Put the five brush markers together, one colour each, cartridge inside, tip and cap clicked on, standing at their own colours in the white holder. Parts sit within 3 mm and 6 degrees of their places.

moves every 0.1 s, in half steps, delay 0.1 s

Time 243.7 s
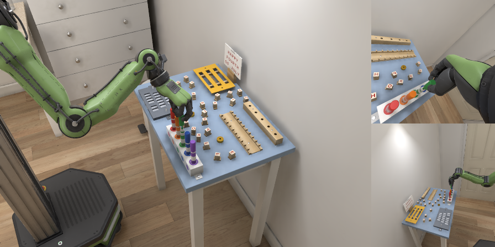C543 R488685458500600497586498449011t515533624i523559625m506559625r490543556e410663430

hold
hold
hold
R500508500504504496500
R498518500506506494500
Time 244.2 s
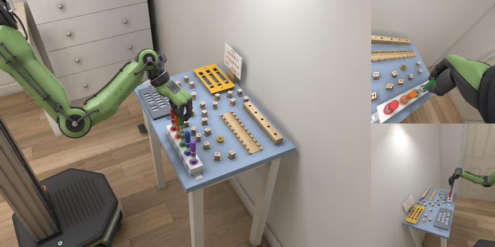C543 R488685458500600497586498449011t515533624i523559626m506559625r490543556e410663430

R498530498506502496500
R500536500502496498500
R500538500500494500500
R500532500500494500500
R498522500500494500500
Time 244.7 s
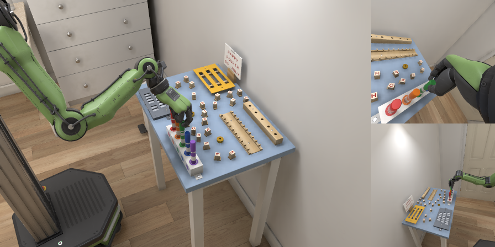C543 R488693458503600500586498449011t515533624i523559626m506559625r490543556e406665429

R498514500
hold
hold
hold
Rt500504499i500498499m500498499
R500498500t499500500i500499500m500499500
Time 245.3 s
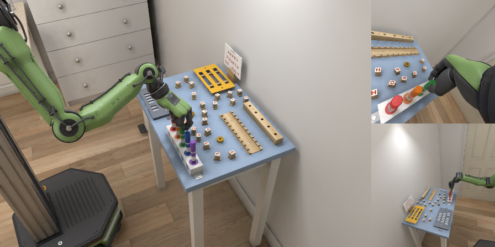C543 R488696458503600500587498451011t515533624i523559626m506559625r490543556e405666428

R500496500t500499500i500502500m500501500
R500490502500500498500t500498500i500503500m500503500
R500478502498500498500t500497500i500504500m500504500
R500466500
R500472500t500499500i500504500m500503500r500499503
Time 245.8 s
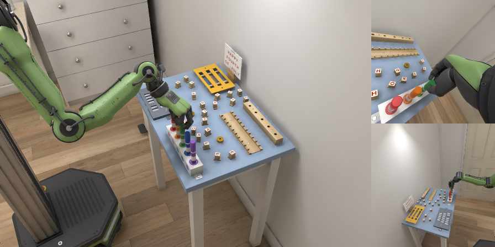C543 R488695458503600500587497451016t514531624i524561626m506562625r490543556e405665428

Rr500497506
R500500500500500500500t501500500r500498507
Rt501499500r500499506
Rt501504500i500495500m500495500r500500505
R500500500500502502500
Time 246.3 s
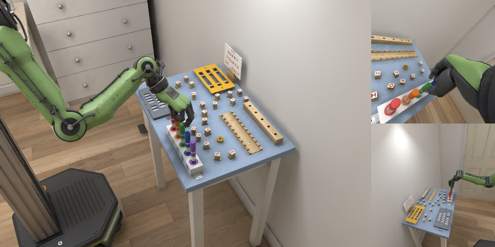C543 R488690458504600499587496451021t515529624i524566626m506565626r490541563e407664428

R500500500500504502500i500494500m500495500
R500500500502506502500t500503501i500494500m500494500
R500500500502506502500t500503501i500494500
R500500500500504504500t500504500i500494500m501494500
R500500500500504504500t500506500i500494500m501494500
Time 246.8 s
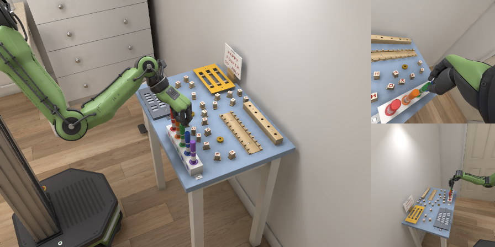C543 R488691458502600500585498448008t515534625i524557626m506557626r490541566e407664429

R500504500t499506500i500495500
R500508500500502502500t499506499
R500514498500500502500t500504499i499497499m499497499
R500518498t501506498i499496498m499497498r500500499
R498524496500500502500r500500497
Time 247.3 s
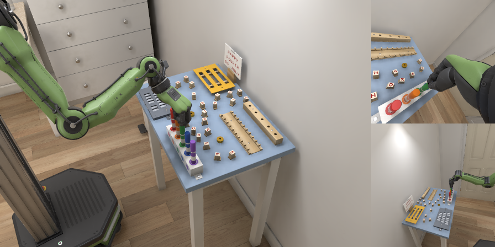C543 R488692458500600500584500446000t515541625i524551626m507551625r490541566e408664430

R498528494t501507498i499496499m500497500
Rt501510497i499495499m500496500r500500497
Rm500497500r500500497
Rt501508497
Rm500499500r500501498
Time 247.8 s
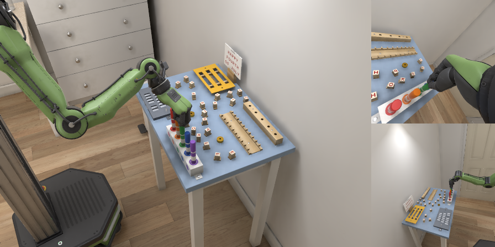C543 R488693458500600500585500447000t515541625i524549625m506547623r490541562e408665430

R498522494
R498508496
R500494496500502500500
R511488474500516498500
R520486451500530500500t501509497i499498499m500499499
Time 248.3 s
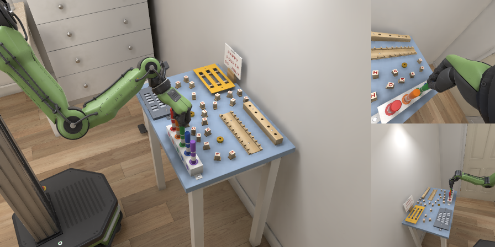C543 R488692457500600500584500445000t515541624i524548625m506548624r490542560e408665430

R520492447500532500500t501510497i499497499m500498499r500500499
R516502457500526500500t501511496i498496498m500497498
R509514472500514500500t501512496m499496498r500501498
R503518486t501512496
R498522494500500502500t501514495i498494498m499495498r500501498
